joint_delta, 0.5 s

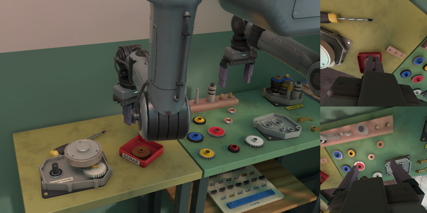R joints 0 -2 0 101 -9 -101 10, 428 -220 156, 0 0 -100, 0 -100 0, 94. L joints -5 1 -14 96 17 -91 14, 397 183 96, 0 0 -100, 30 -95 0, 8. Torso joints 646. Base. Camera -480 511 682, 78 -38 -50, -41 -91 5

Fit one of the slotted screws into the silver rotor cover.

R500501499500500500501500 L413513625618589463564499 B500500500
